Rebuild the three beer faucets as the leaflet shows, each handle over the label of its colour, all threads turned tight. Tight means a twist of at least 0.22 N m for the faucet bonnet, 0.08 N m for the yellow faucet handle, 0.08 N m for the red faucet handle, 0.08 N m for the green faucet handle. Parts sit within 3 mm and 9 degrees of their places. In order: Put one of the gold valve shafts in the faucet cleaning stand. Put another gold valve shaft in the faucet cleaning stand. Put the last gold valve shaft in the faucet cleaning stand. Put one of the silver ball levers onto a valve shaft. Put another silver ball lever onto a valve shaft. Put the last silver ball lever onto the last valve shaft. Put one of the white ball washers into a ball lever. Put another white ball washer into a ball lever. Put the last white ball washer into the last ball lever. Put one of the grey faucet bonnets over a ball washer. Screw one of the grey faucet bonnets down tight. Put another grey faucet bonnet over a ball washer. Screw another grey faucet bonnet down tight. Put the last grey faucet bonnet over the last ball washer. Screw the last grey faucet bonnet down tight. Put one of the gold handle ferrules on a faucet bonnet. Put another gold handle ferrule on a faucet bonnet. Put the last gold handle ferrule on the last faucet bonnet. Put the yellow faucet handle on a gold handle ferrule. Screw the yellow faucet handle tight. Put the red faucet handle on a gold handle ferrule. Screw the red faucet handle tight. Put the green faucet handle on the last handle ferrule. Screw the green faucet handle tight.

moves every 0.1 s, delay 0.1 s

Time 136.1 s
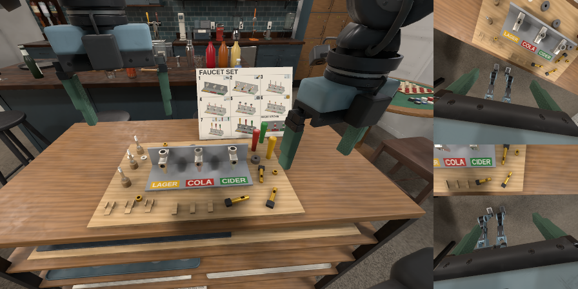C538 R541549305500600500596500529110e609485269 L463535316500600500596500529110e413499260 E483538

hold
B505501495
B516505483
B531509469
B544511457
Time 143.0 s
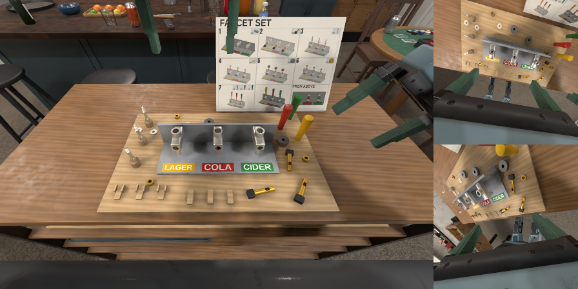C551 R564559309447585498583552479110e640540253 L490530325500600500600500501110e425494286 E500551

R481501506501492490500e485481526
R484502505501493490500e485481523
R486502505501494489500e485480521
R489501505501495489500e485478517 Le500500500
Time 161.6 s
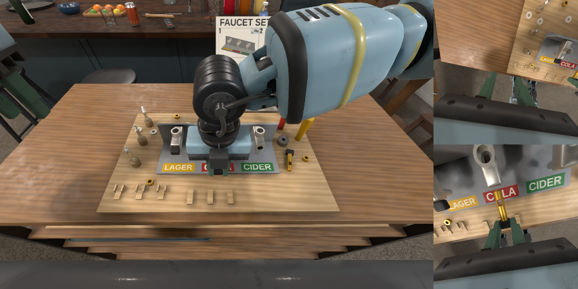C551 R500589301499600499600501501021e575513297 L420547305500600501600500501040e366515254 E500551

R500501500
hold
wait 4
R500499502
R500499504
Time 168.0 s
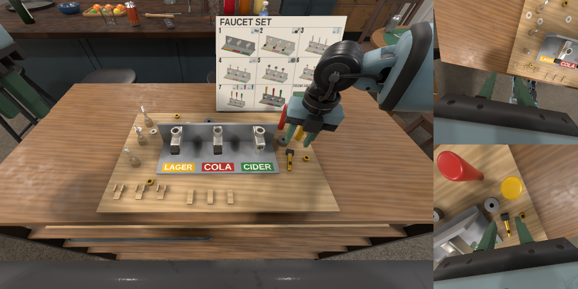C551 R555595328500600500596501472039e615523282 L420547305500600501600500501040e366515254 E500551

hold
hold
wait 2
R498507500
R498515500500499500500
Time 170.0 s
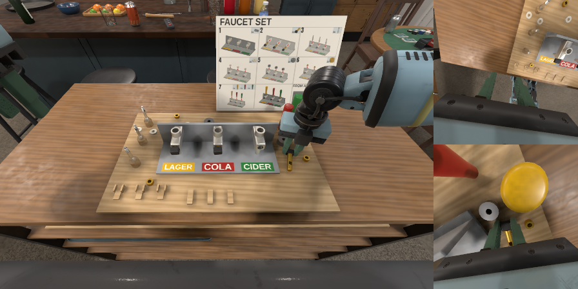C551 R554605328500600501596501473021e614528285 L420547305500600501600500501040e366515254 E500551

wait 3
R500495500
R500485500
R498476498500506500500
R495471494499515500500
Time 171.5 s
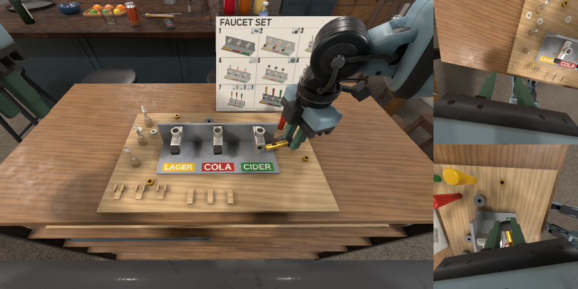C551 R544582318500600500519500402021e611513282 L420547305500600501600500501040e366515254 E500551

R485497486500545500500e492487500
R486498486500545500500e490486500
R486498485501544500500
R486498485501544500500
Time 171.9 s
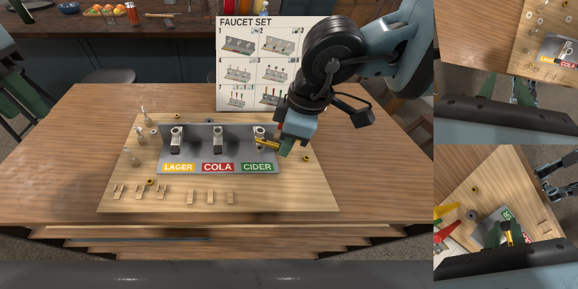C551 R538580311500600500454500411021e607507282 L420547305500600501600500501040e366515254 E500551

R485498486500545501500
R486498486500545501500
R487499486500542500500e491495503
R488499488500538500500
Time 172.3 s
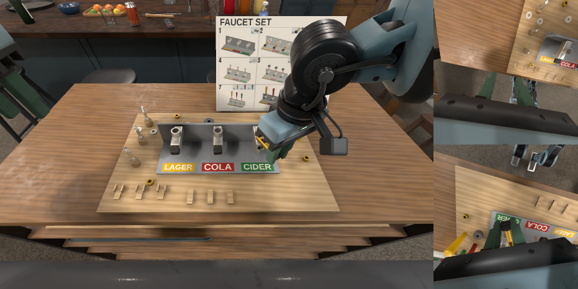C551 R531580305500600500409500460021e602502282 L420547305500600501600500501040e366515254 E500551

R490507490500530501500
R494520494501519501500
R497525497501510500500
R499521499500504500500
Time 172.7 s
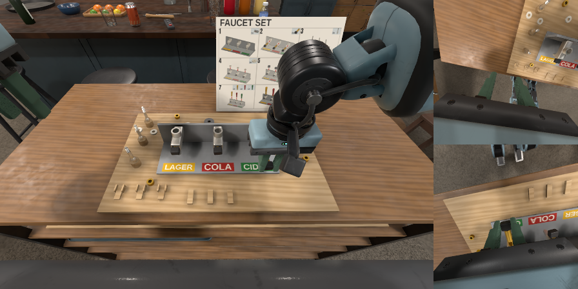C551 R528586301499600500400499497021e598502284 L420547305500600501600500501040e366515254 E500551

R500513500
hold
hold
hold
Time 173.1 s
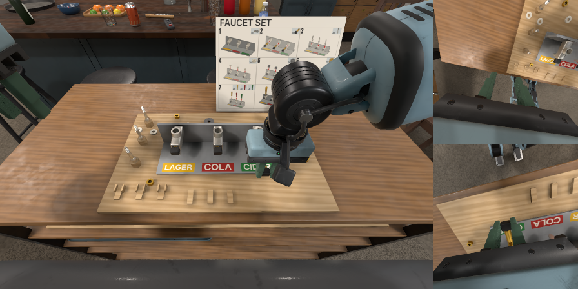C551 R528590301499600500400499499021e597504286 L420547305500600501600500501040e366515254 E500551

hold
hold
R500500500
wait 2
R500500501
R500500504
R500499506
R500499506
R500500505
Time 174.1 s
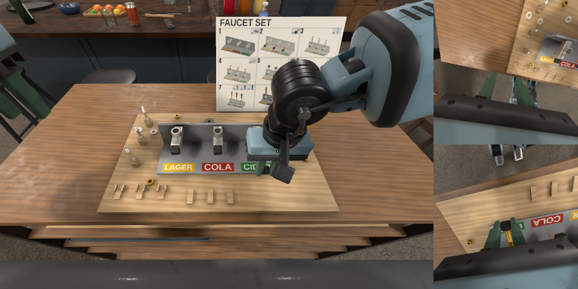C551 R528590302499600500400499499021e597505287 L420547305500600501600500501040e366515254 E500551

R500500505
R500500506
R500500506
R500500505
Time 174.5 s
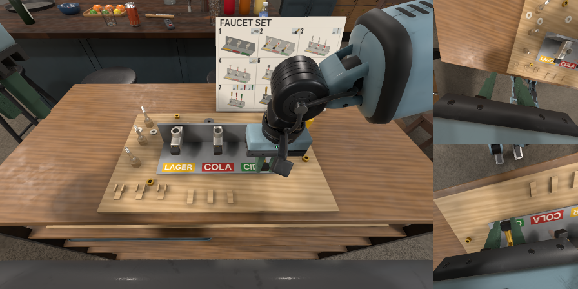C551 R528590305499600500400499499021e597505287 L420547305500600501600500501040e366515254 E500551

R500500505
R500500506
R500500506
R500500505
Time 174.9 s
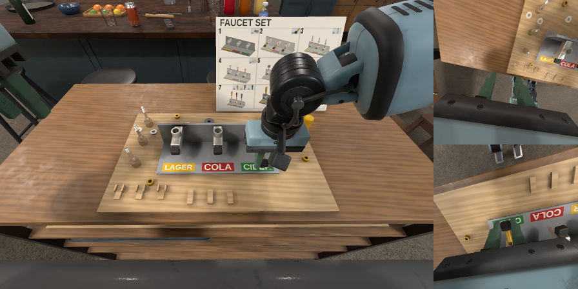C551 R528590307499600500400499499021e596506288 L420547305500600501600500501040e366515254 E500551

R500500505
R500500506
R500500506e497498500
R500500508
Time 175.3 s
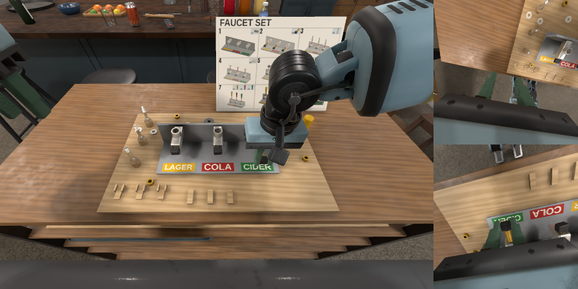C551 R528590309499600500400499499021e596506288 L420547305500600501600500501040e366515254 E500551

R500500501
hold
hold
R500500499
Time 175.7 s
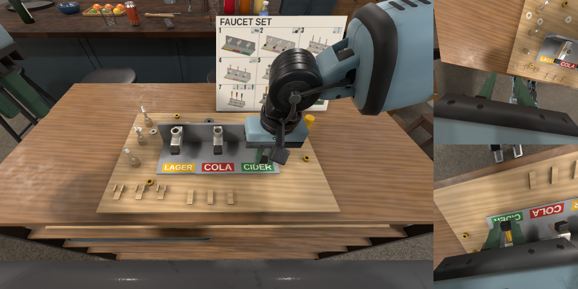C551 R528590309499600500400499499021e596505287 L420547305500600501600500501040e366515254 E500551

hold
hold
R500500501
R500500503
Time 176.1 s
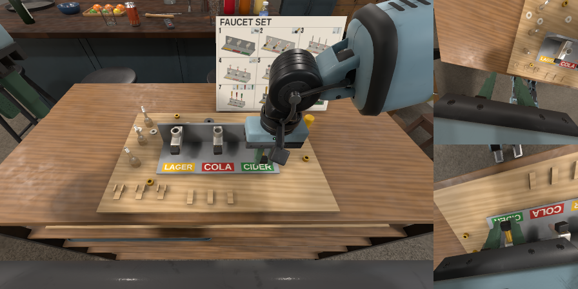C551 R528590309499600500400499499021e596505287 L420547305500600501600500501040e366515254 E500551

R500500505
R500500506
R500500506
R500500506
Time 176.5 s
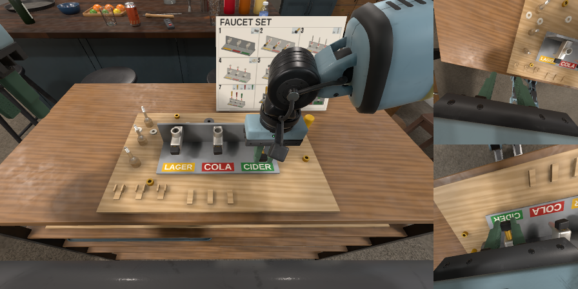C551 R528590311499600500400499499021e595506288 L420547305500600501600500501040e366515254 E500551

R500500506
R500500506
R500501506
R500501506
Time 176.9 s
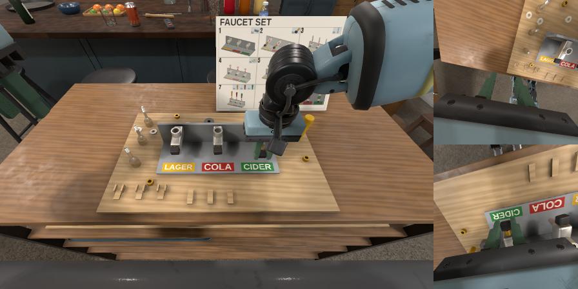C551 R528590314499600500400499499021e595506288 L420547305500600501600500501040e366515254 E500551

R500501506
R500501506
R500501504
hold
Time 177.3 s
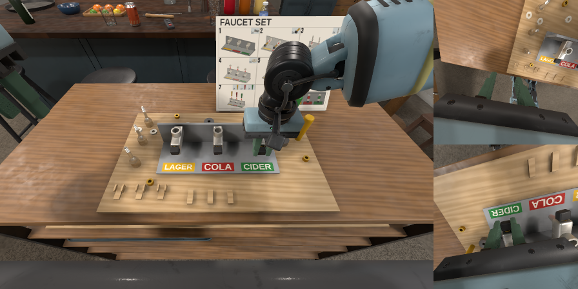C551 R528590316499600500400499499021e595507289 L420547305500600501600500501040e366515254 E500551

hold
hold
R500500501
hold
hold
hold
R500500500
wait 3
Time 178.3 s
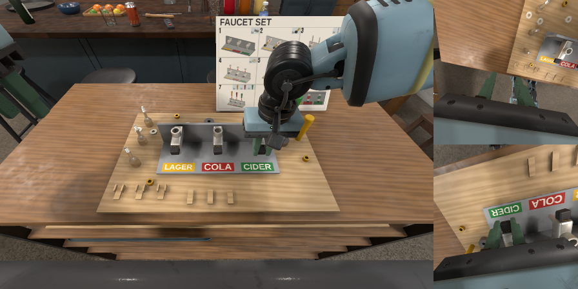C551 R528590316499600500400499499021e595507289 L420547305500600501600500501040e366515254 E500551

R500500500500500500515 L501493501
R500499500 L503490502500500500485
R500491501 L510502505
R501482501 L518519509
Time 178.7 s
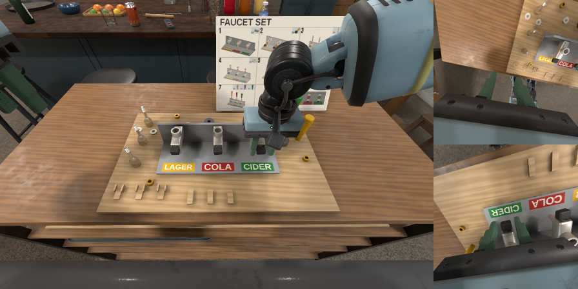C551 R528590316499600500400499499036e595507289 L421545305500600501600500501039e367514255 E500551

R506476500500494499500 L524533513
R512476498500487499504 L526542516e512504521
R520480496499477500500 L528546516
R528486494499468500500 L528546515
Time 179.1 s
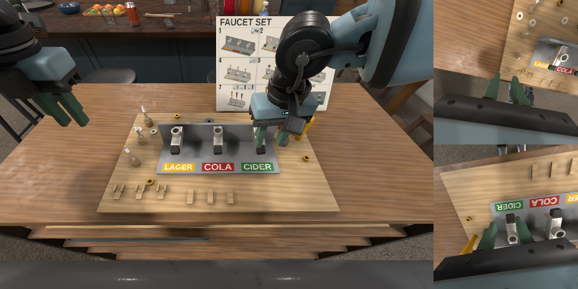C551 R530580316500600501401500490040e598504286 L430558311500600500600500501025e371515263 E500551

R532490493499464500500e530506483 L524542513
R533491493500463500500e528506482 L518535510
R532490493500463499500 L510525505
R532489493499463499500 L504516502
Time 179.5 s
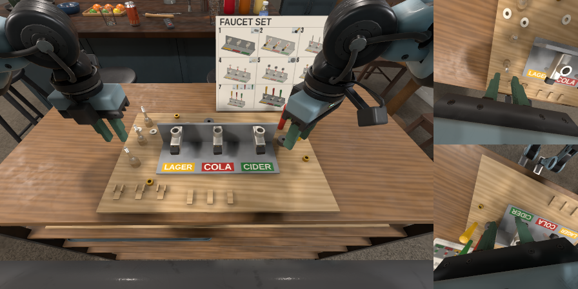C551 R543575313499600500419500441040e611506278 L441576317500600500600500501025e377520272 E500551

R532490493499463499500 L501508501
R532490493500463500500
R532491493499463500500e523508477 L500500500
R532490493499462500500
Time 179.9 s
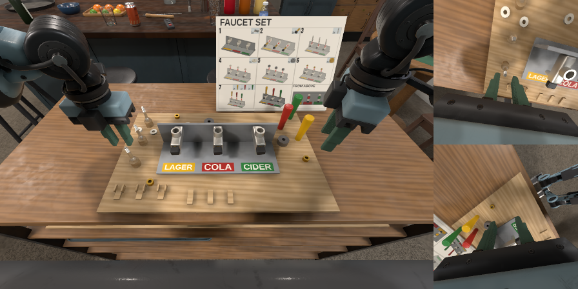C551 R560570310500600501470501405040e623512270 L442580318500600501600500501025e378522274 E500551

R532490494500462500500
R531490494500464500500
R528492494499467499500
R524492495500471499500
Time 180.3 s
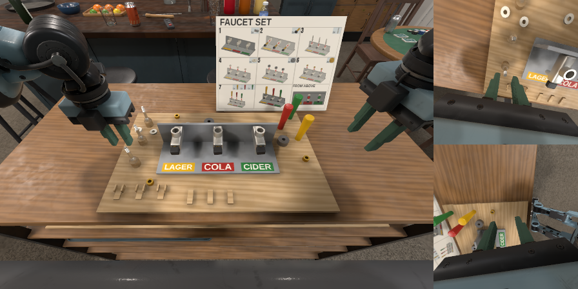C551 R573565307499600501525501403040e632517260 L442580317500600501600500501025e378522274 E500551

R517494496500480500500e508505487
R511497498499488500500e504500492
R505499499
R501500500500498500500
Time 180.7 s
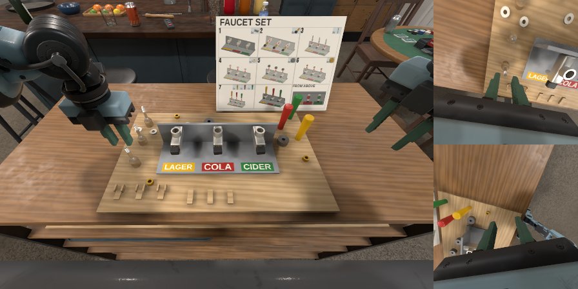C551 R580563306499600500550501413040e636519254 L442580317500600501600500501025e378522274 E500551

hold
hold
L500507499
L499515499
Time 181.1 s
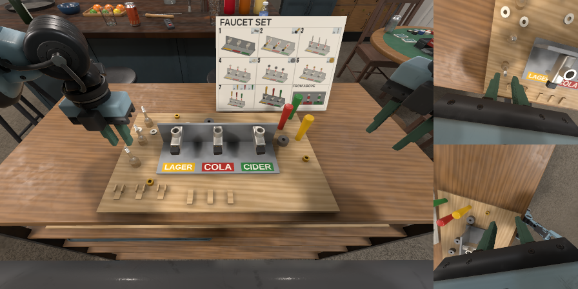C551 R580563306499600501551501414040e636519254 L442580317500600501600500501025e378522274 E500551

L499520500
L499522500e500507502
L500519500e501504502
L500514499
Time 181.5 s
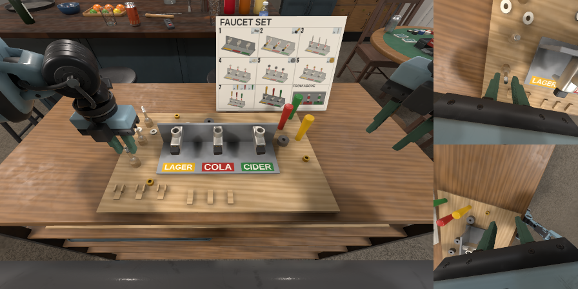C551 R580563306499600501550501414040e636519254 L441589317500600501600500501025e377525274 E500551

hold
L500502500
hold
hold
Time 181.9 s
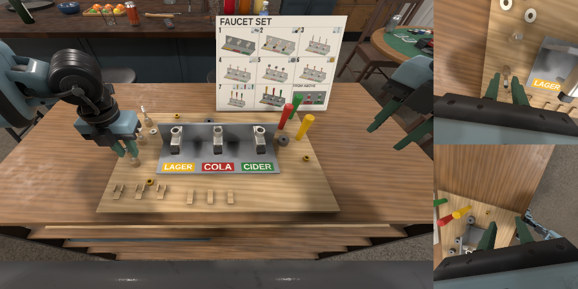C551 R580563306499600501550501414040e636519254 L441592317500600501600500501025e377526275 E500551

hold
L500500500500499500475
hold
hold
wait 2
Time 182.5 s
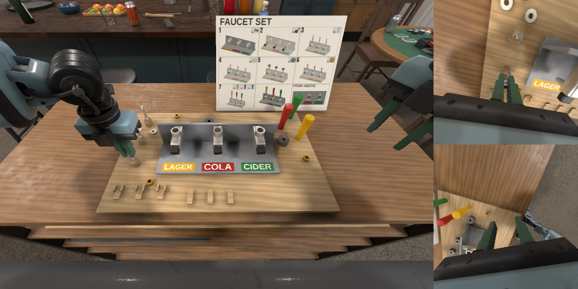C551 R580563306499600501550501414040e636519254 L441592317500600501600500502008e377526275 E500551

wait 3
L500494500
L500483500
L508472501
L521465503
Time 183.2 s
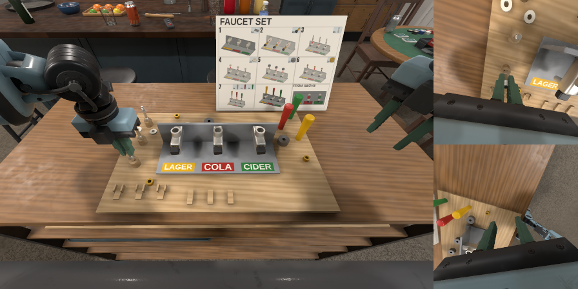C551 R580563306499600501550501414040e636519254 L442588317500600501600500502007e377525274 E500551

L536463505e528477518
L547464506e539475523
L554468507e545477524
L558475507e549483524
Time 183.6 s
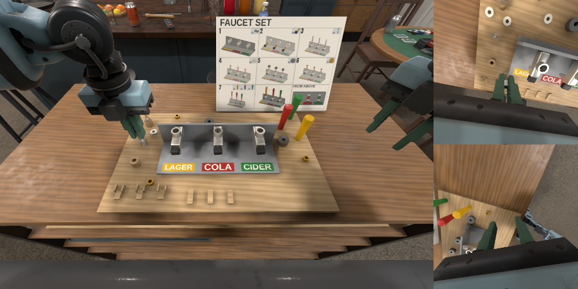C551 R580563306499600501550501414040e636519254 L456573319500600501600500502007e388516281 E500551

L561482507e553486522
L563491507e558492521
L564495508e558496517
L564497508e559499513
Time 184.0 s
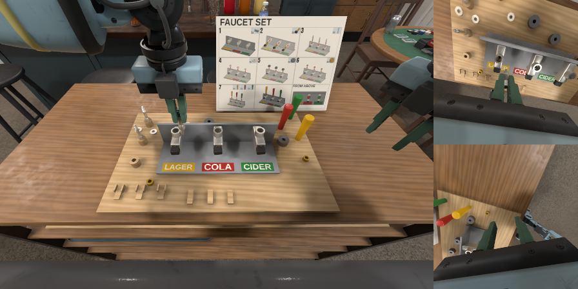C551 R580563306500600501550501414040e636519254 L482565322500600500600500502007e412510291 E500551

L563498508e562501509
L563498508
L560499507
L552502507
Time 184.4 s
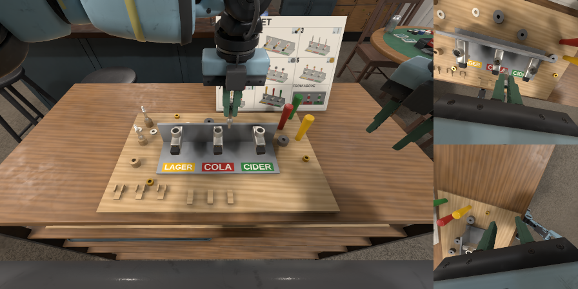C551 R580563306500600501550501414040e636519254 L511563326500600500600500502007e440510296 E500551

L537505506
L519511503
L506511502
hold
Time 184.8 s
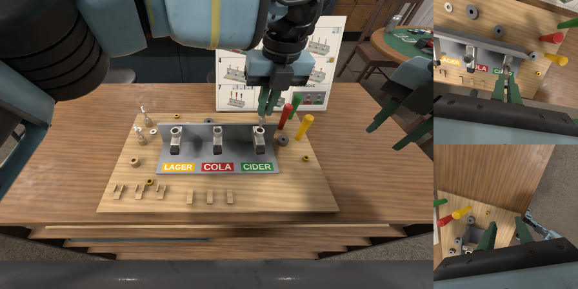C551 R580563306499600501550501414040e636519254 L527566328500600500600500502007e457514295 E500551

hold
L500500500
hold
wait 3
L500501500
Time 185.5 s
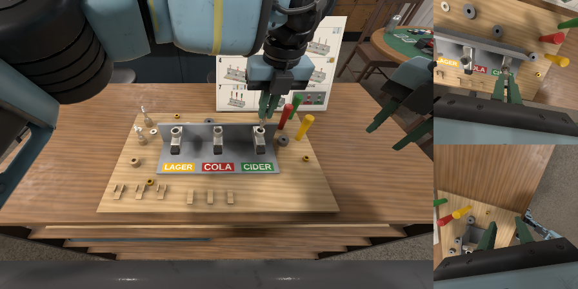C551 R580563306499600501550501414040e636519254 L528567328500600500600500502007e458515295 E500551

L500504500
L499505500
L499505500
L500505500
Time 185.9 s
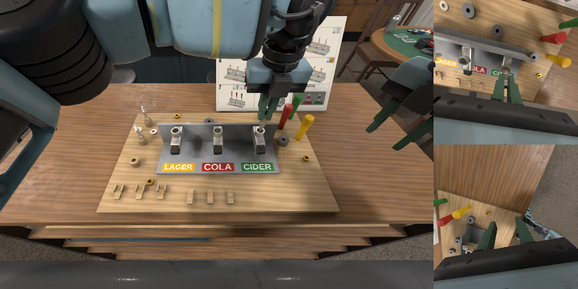C551 R580563306499600501550501414040e636519254 L528569328500600500600500502007e458516295 E500551

L500506500
L500506500
L500506500
L500506500
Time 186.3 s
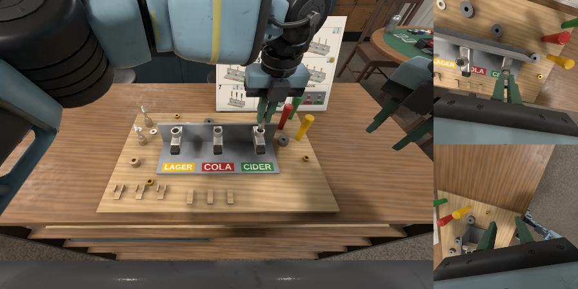C551 R580563306499600501550501414040e636519254 L528572328500600500600500502007e457517296 E500551

L500506500
L500505500
L500505500
L500505500
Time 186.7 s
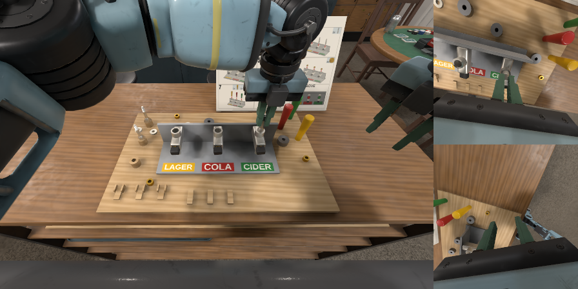C551 R580563306499600501550501414040e636519254 L528574328500600500600500502007e457518296 E500551

L500506501
L500506501
L500505500
R500500500
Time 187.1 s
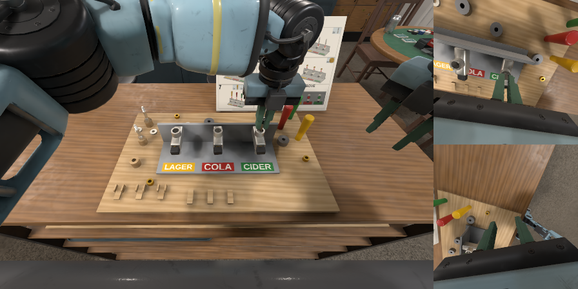C551 R580563306499600501550501414040e636519254 L528577328500600500600500502007e457520297 E500551

hold
hold
L500501500500501500515
hold
hold
